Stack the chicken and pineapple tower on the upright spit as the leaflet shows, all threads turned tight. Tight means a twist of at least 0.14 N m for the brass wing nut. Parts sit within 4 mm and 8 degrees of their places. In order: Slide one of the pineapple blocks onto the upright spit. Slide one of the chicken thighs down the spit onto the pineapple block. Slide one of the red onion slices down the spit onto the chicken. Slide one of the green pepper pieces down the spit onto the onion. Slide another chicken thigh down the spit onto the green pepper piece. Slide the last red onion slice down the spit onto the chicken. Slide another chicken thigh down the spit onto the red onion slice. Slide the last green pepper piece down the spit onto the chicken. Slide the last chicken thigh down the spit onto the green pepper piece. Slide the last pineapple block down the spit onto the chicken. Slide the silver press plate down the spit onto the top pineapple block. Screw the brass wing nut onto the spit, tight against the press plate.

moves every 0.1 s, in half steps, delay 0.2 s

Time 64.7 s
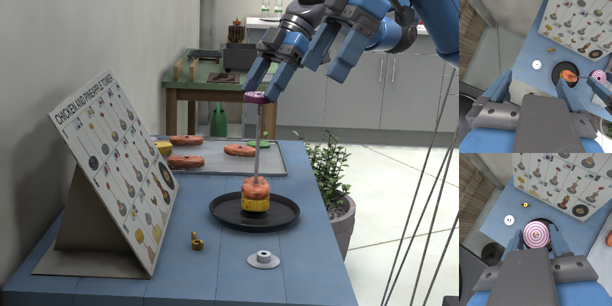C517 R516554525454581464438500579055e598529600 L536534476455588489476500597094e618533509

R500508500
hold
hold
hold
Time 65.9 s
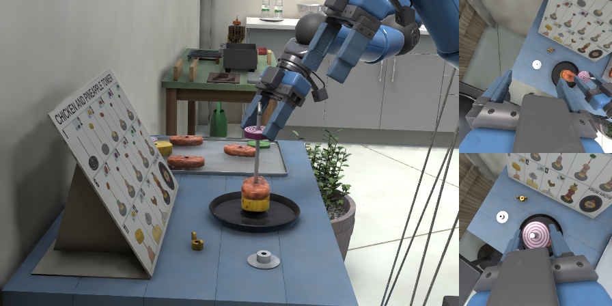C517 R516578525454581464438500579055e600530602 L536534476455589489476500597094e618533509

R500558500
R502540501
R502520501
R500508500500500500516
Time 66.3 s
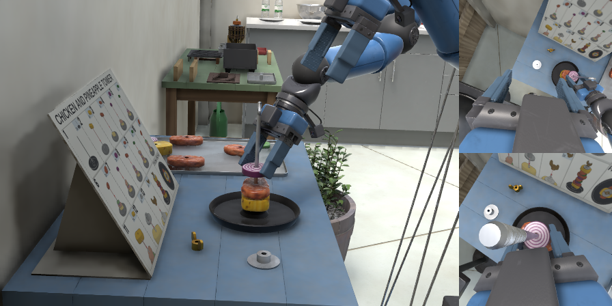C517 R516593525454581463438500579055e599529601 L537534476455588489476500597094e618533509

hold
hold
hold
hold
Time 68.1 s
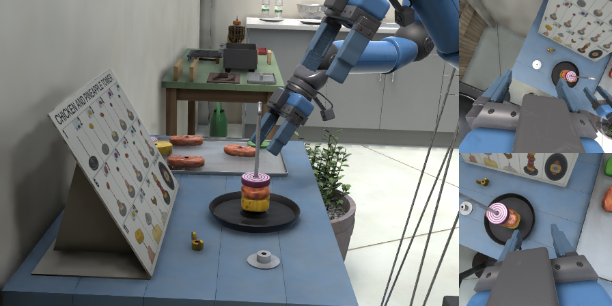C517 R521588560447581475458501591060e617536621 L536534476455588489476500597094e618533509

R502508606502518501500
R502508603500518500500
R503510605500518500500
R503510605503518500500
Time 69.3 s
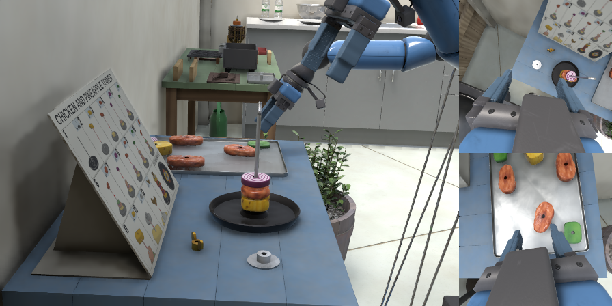C517 R523595629442582497496500600060e636535624 L537534476455588489476500597094e618533509

R503518581501514498500
R501520558501510498500
R502518535
R500510516
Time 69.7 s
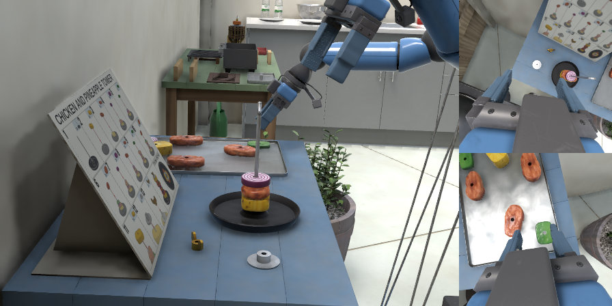C517 R524599647443582503506501600060e633535622 L537534476455588489476500597094e618533509

R499502504502502501500
hold
hold
hold
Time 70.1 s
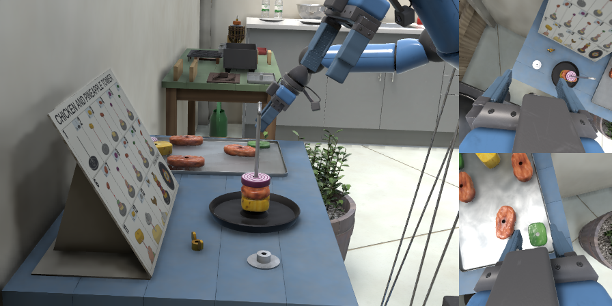C517 R524600649442582504507500600060e632535622 L536534476455588489476500597094e618533509

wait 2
R500516500
R500532500498498499500
R500540500
R500542500
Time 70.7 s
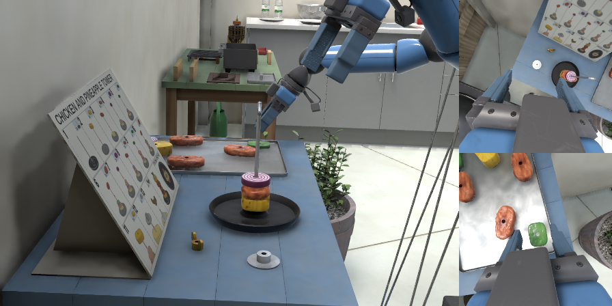C517 R524603649442582504506500600060e631536622 L537534476455588489476500597094e618533509

R500538500
R500530500
R503516500
R503510500501500498487
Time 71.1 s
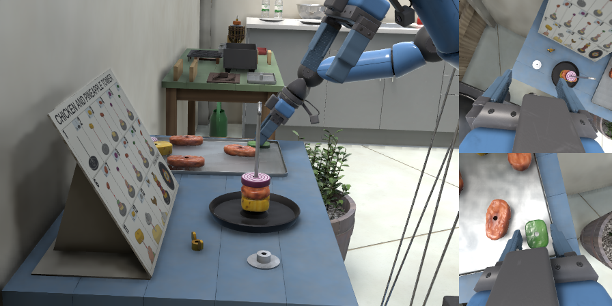C517 R524611649443582503506501600060e629536623 L536534476455588489476500597094e618533509

hold
hold
hold
hold
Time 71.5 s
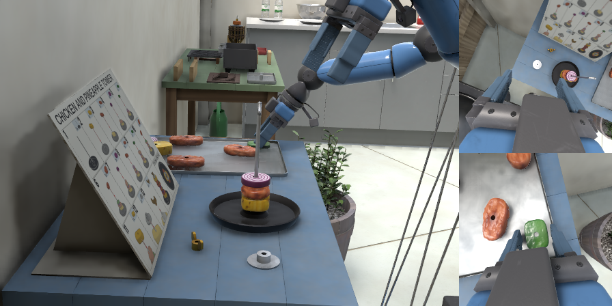C517 R524611649442582505506499600057e629536623 L537534475455588489476500597094e618533509

hold
hold
R501504498498500499497
hold
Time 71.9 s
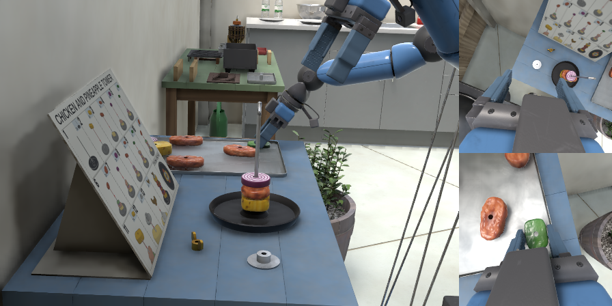C517 R524612649443582504506499600048e628536623 L537534476455588489476500597094e618533509

hold
R501488493498494499500
R499474486498488499500
R495458472500482500500
R495450456500478500500
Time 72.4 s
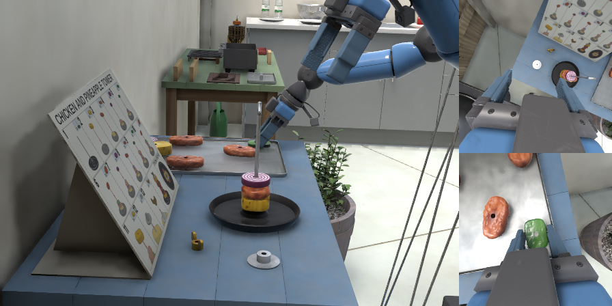C517 R524610647443582501502500600047e629536623 L536534476455589489476500597094e618533509

R495446444499476502500
R495450438497474500500
R494460445498478499500
R494470458500482500500
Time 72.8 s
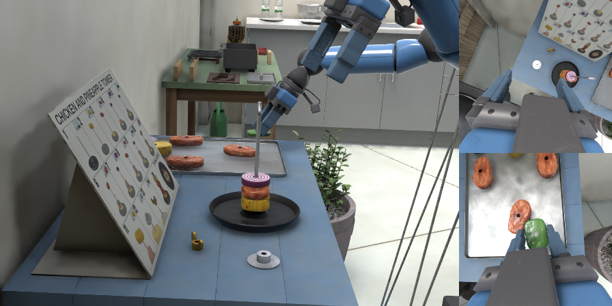C517 R523599636444582490484500599047e632536623 L537534476455588489476500597094e618533509

R497484476
hold
hold
hold
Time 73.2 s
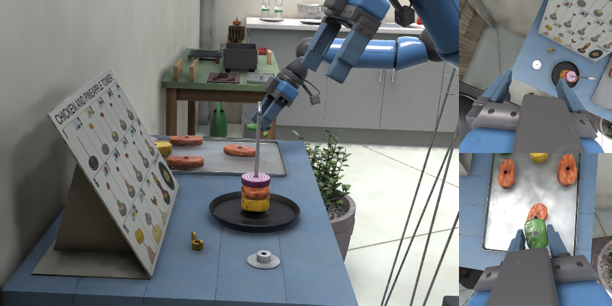C517 R522595630445582486476500597047e632536623 L536534476455589489476500597094e618533509

hold
R497486479500492500500
R495472456500482500500
R494460435500476500500
R493452421500472500500
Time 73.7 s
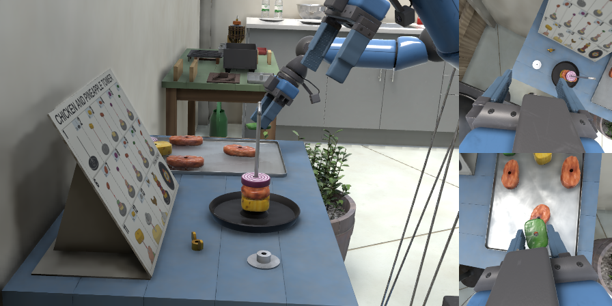C517 R522592626446582482470500595047e632536624 L537534476455588489476500597094e618533509

R492448413500468500500
R492448410500468500500
R494448408498468499500
R494450408498466499500
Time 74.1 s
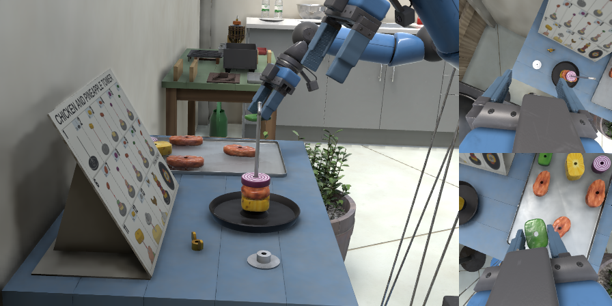C517 R520581607451582471449500586047e629536625 L537534476455588489476500597094e618533509

R494450408499466502500
R494450408499468502500
R495452410498468499500
R496452408498468499500
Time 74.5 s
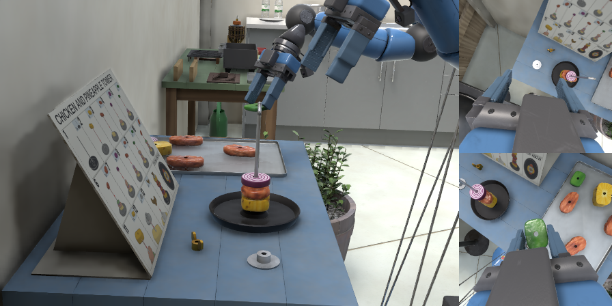C517 R519570587459582460430500571047e620536624 L536534476455588489476500597094e618533509

R495454407500468500500
R494454408500468500500
R495454410498466499500
R496456408498466499500
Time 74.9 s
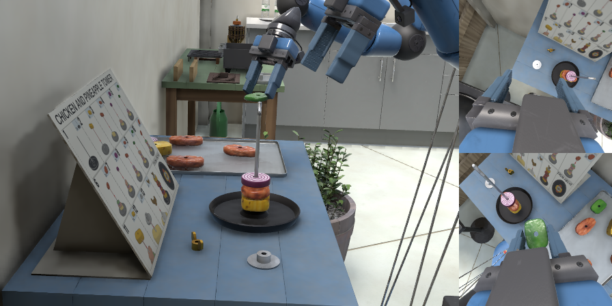C517 R518560567470582451415500552047e608534620 L537534476455588489476500597094e618533509

R496458408499468502500
R498460407499468502500
R497466404500466500500
R498474407498466499500
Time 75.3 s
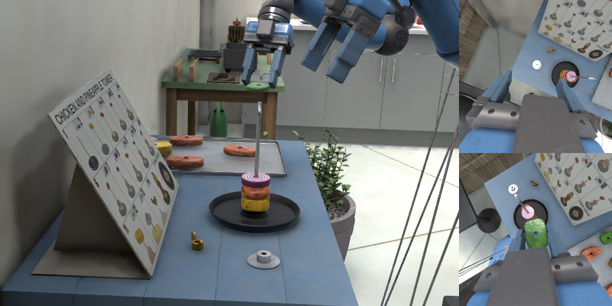C517 R517551546483582445404500529047e594530611 L536534476455588489476500597094e618533509

R497492414498470499500
R497510429500476500500
R499522457499486502500
R501524483499494502500
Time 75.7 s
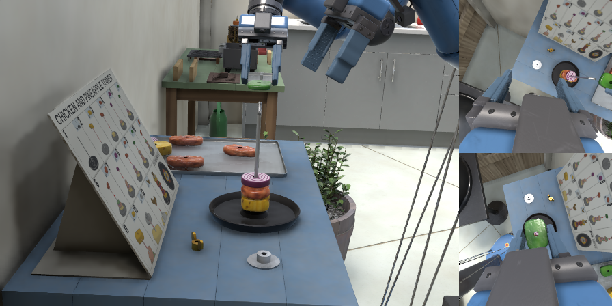C517 R516549527497582443400501506047e584523601 L536534475455589489476500597094e618533509

R501516498
hold
R500500503
hold
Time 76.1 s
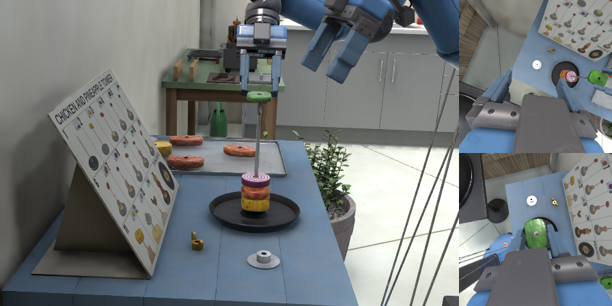C517 R517552525498582443400500503047e583523600 L537534476455588489476500597094e618533509

hold
R500500500
hold
hold
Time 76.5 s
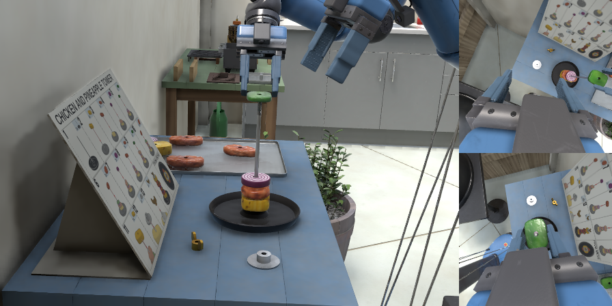C517 R517553525498582443400500503047e584523600 L536534475455589489476500597094e618533509

R502502501
R503506500
R503508500
R502508501
R500506500
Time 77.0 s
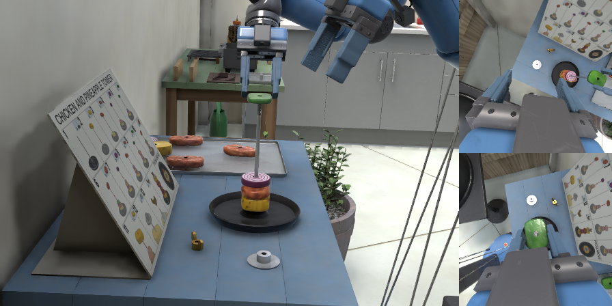C517 R517554525498582442400500504047e584523600 L536534476455588489476500597094e618533509

R500506500
R500506500
R502508501
R502510501
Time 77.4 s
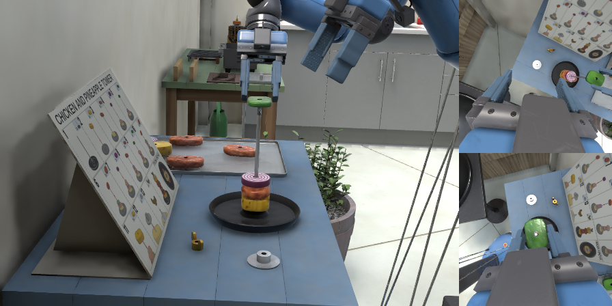C517 R517555525498582442400500504047e584523600 L536534476455588489476500597094e618533509

R500510500
R500508500
R500508500
R500510500
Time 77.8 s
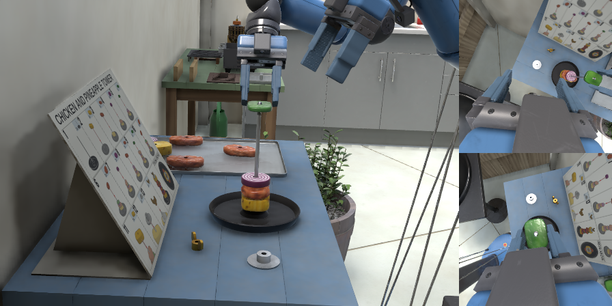C517 R517558525498582442400500504047e585524601 L536534476455588489476500597094e618533509

R500510500
R502510501
R502510501
R500508500
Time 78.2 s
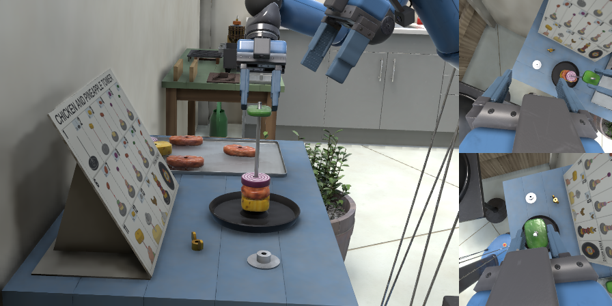C517 R517560525498582443400500503047e585524601 L536534476455588489476500597094e618533509

hold
hold
hold
R500514500
R500534500
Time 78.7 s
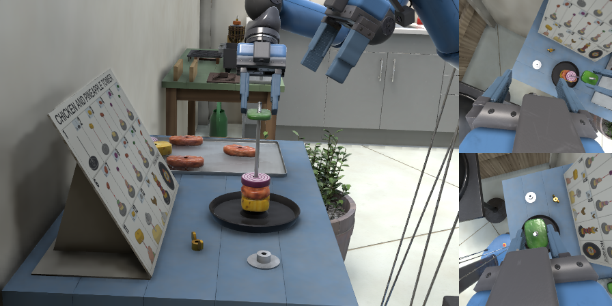C517 R517561525498582442400500504047e585524601 L536534476455588489476500597094e618533509

R502552501
R502564501
R502574501
R500578500
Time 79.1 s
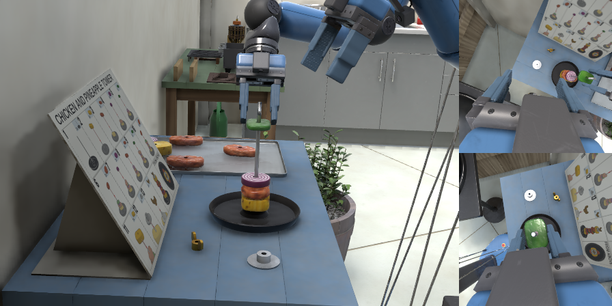C517 R517570525498582443400500503047e586524601 L537534476455588489476500597094e618533509

R500572500
R502560501
R502542501
R500528500
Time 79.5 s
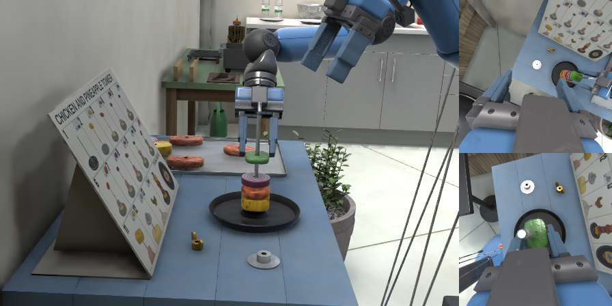C517 R517586525498582442400500503047e584524601 L536534476455588489476500597094e618533509

R500514500
R500506500500498500517
hold
hold
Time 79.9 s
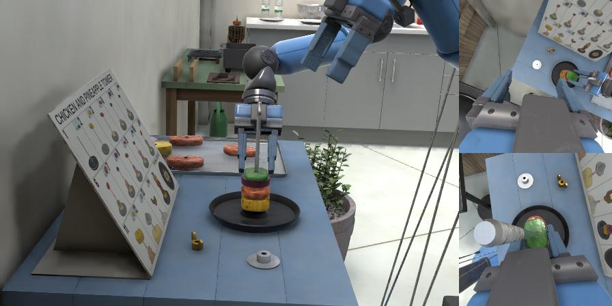C517 R517592525498582442400500503047e583523600 L536534476455588489476500597094e618533509

hold
hold
hold
hold
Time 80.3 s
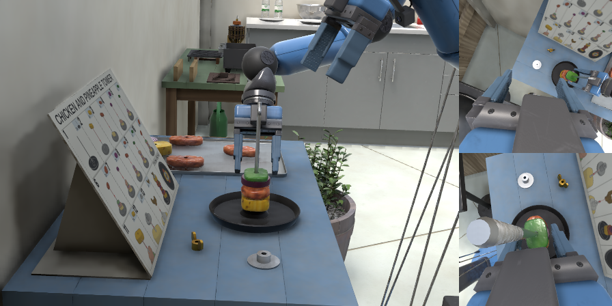C517 R517592525499582442400500503064e583523600 L536534476455589489476500597094e618533509

hold
R501484511
R502468523500502500500
R500464528500508500500
R494466532500516500500
R486476538500524500500
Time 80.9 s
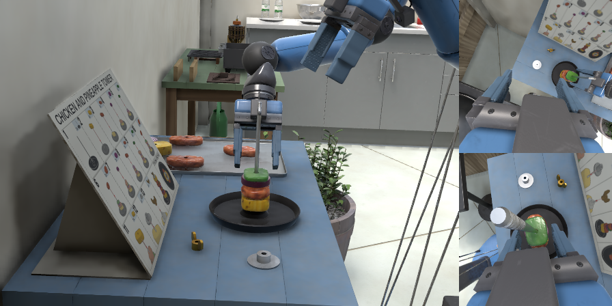C517 R517587528498582442400500504064e586525603 L536534475455589489476500597094e618533509

R480486543500530500500
R473492545499534502500
R469496550499536502500
R466500553497536500500
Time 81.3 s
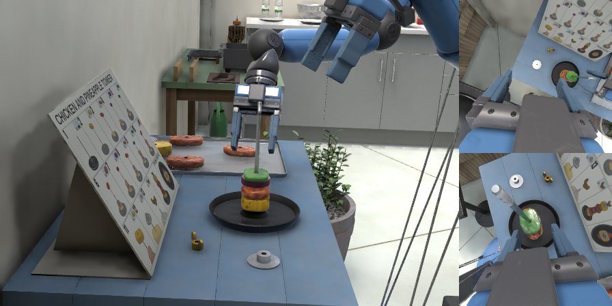C517 R513583537487582444403500523064e592529608 L537534476455588489476500597094e618533509

R465502554497534500500
R464504556499536502500
R465506557499536502500
R465508557499534502500
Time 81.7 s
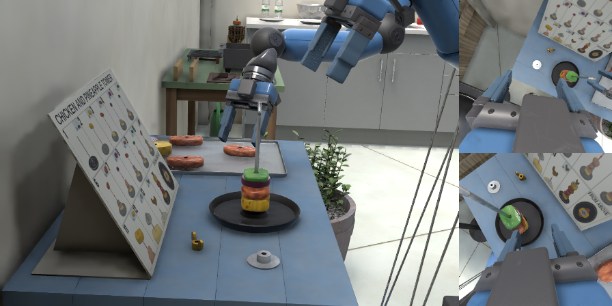C517 R506583548472581448413500549064e595531612 L537534476455588489476500597094e618533509

R464508558499534502500
R464510558499536502500
R463512560499536502500
R463514560500534503500
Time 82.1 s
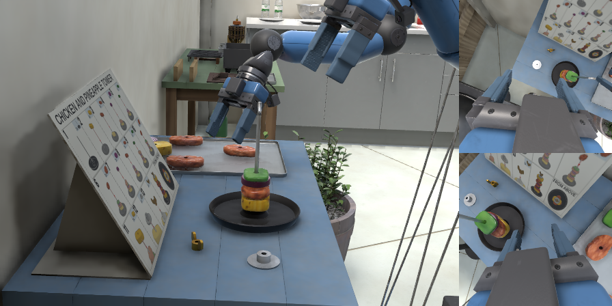C517 R498585561458580457429501570064e597532615 L537534476455588489476500597094e618533509

R464514561500534503500
R464514561499536502500
R464514561499536502500
R464516561500536503500
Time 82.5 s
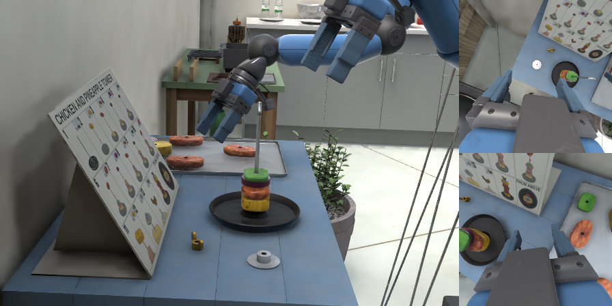C517 R490588574447579469450500586064e596531617 L536534476455588489476500597094e618533509

R464518561500536503500
R464520561500534503500
R465522560500534503500
R471526556500532503500
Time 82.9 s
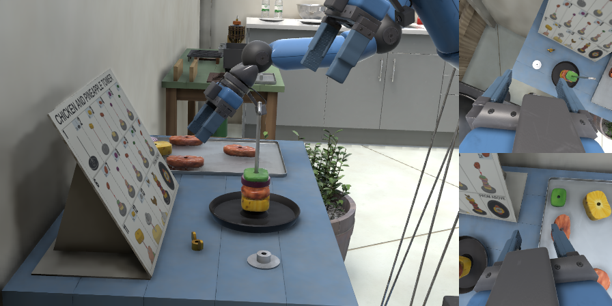C517 R481592588439578484475500597064e592530617 L537534476455588489476500597094e618533509

R474524549500528503500
R483524536502520501500
R489520519500512500500
R495512509500506500500
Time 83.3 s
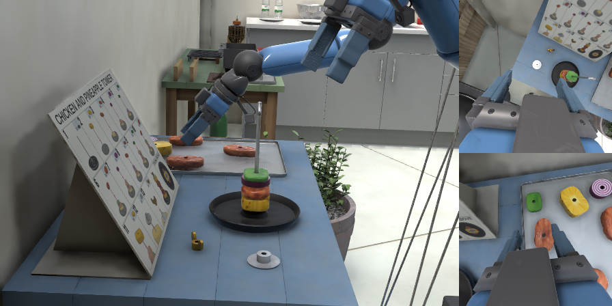C517 R475597600436577498497500600064e586528617 L536534476455588489476500597094e618533509

hold
hold
R503500500
hold
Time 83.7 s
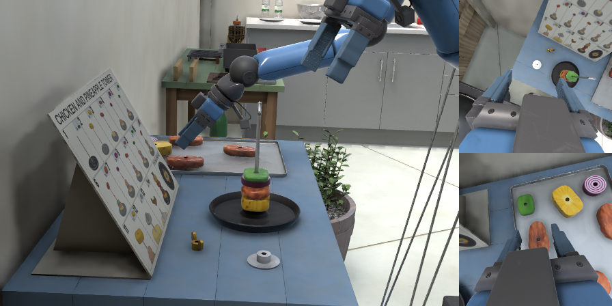C517 R474600601436577501501500600064e585527617 L536534476455589489476500597094e618533509

hold
hold
R500516500
R500532500
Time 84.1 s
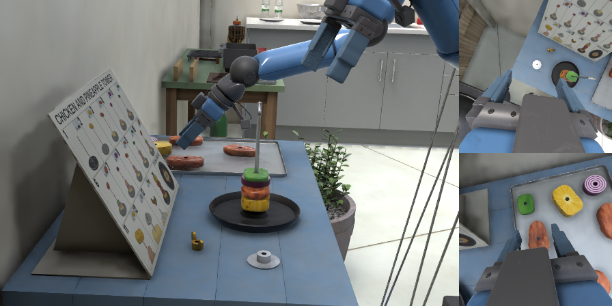C517 R474600601436577501501500600064e585527617 L536534476455588489476500597094e618533509

R500540500
R500542500
R500538500
R500530500
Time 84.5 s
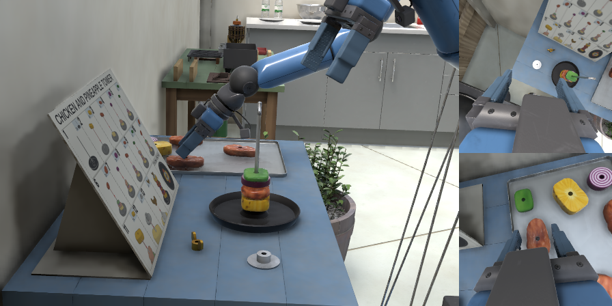C517 R474608601436577501501500600064e580525616 L537534476455588489476500597094e618533509

R501516498
R503504500
hold
R502498501500500500489
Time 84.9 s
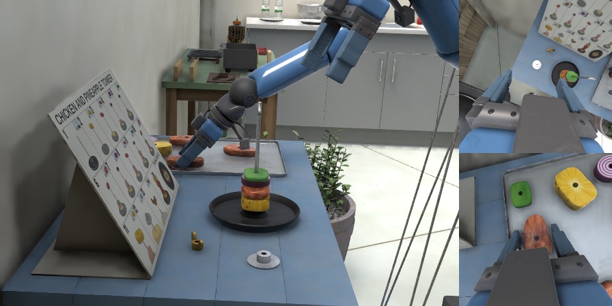C517 R474612601436577501501500600064e576522615 L536534476455589489476500597094e618533509

R500500500
hold
hold
hold
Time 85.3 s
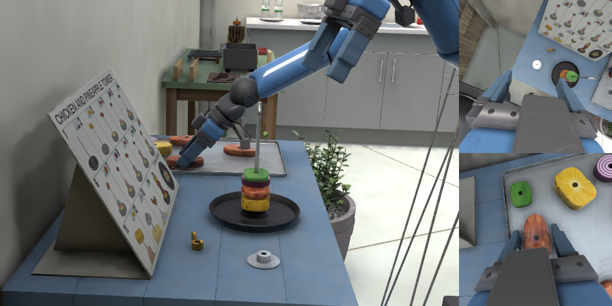C517 R474612601436577501501500600063e576522615 L537534476455588489476500597094e618533509

hold
hold
R500498500500500500497
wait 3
R503486497
R505472488
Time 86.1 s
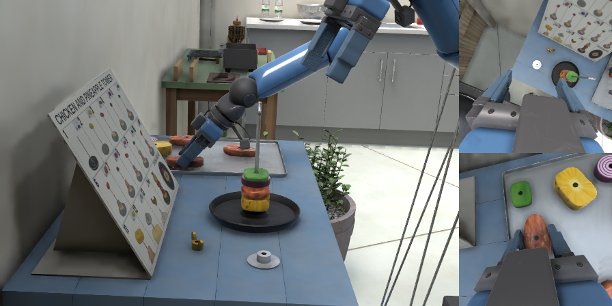C517 R474612601436577501501500600055e576522615 L536534476455589489476500597094e618533509

R512460476
R517452464
R522450456500502500500
R521450453
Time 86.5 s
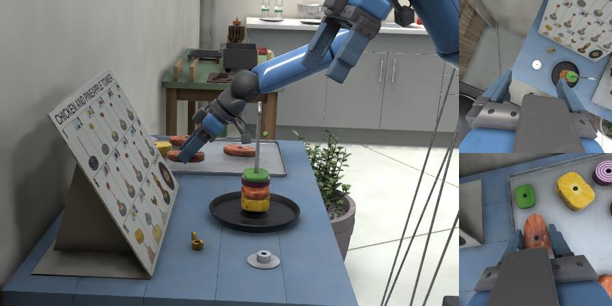C517 R476606598436577501501500600055e584527615 L536534476455589489476500597094e618533509

R519458459
R513468469
R507484482
hold
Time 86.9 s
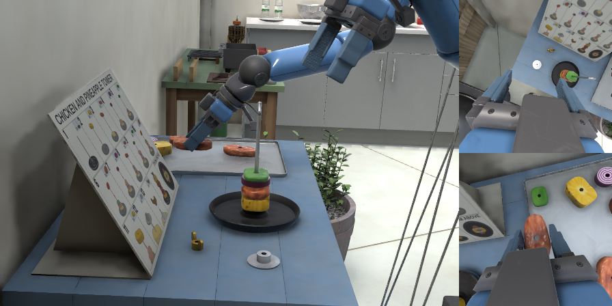C517 R480596588436577501502500600055e590529613 L537534475455588489476500597094e618533509

hold
R500498500
R501494498
R510482482
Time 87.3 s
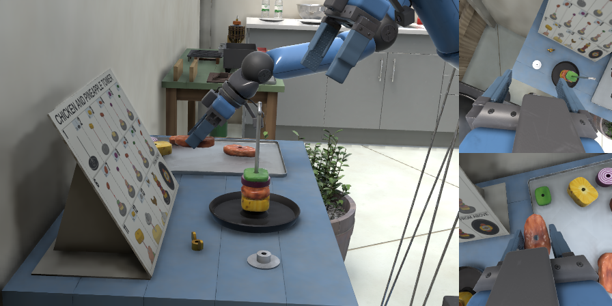C517 R481595587436577501502500600055e591529613 L536534476455589489476500597094e618533509

R518466463
R527450447
R531440435
R536434429
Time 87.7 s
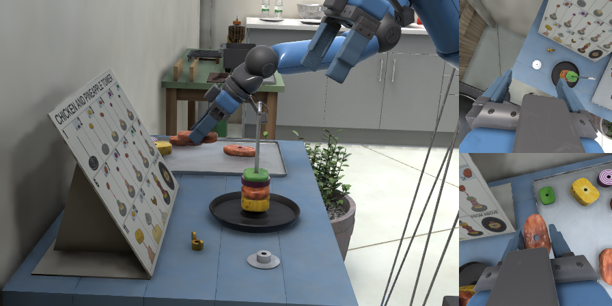C517 R484588580436577501502500600055e594530612 L536534476455589489476500597094e618533509

R538434427500502500500
R538434427
R538434427
R538436427
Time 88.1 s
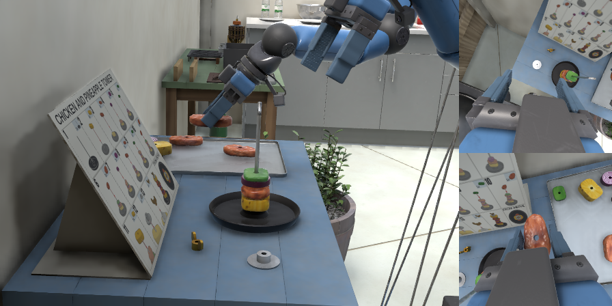C517 R492574564436577502503500600055e597530607 L537534476455589489476500597094e618533509

R538436427
R539436426
R542438425
R543440424
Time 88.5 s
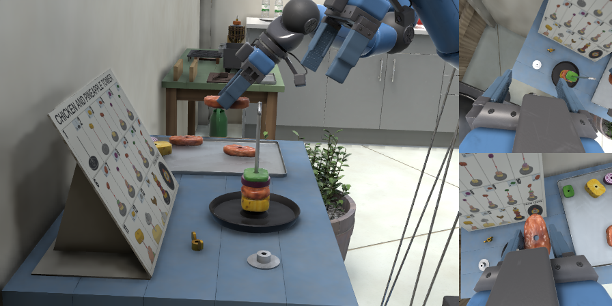C517 R501560548436577502503500600055e596528600 L536534476455589489476500597094e618533509

R543448424
R542468428
R537492437
R523514460
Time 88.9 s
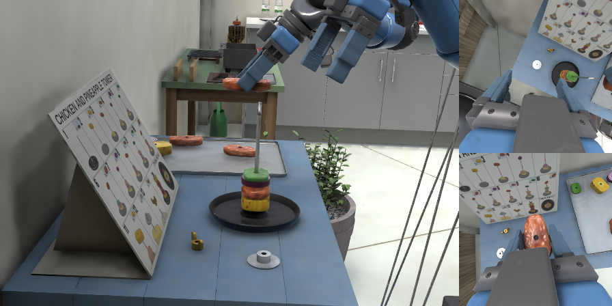C517 R511549531436577502503500600055e596525591 L536534476455589489476500597094e618533509

R509526484
R501518498
R502506501
R502500501499500502500
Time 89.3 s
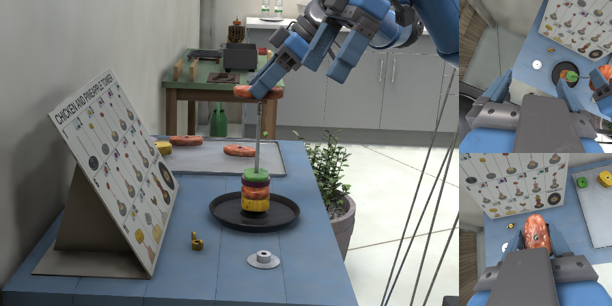C517 R514553526436577502503500600055e597524588 L537534475455589489476500597094e618533509

hold
hold
R500498500
hold
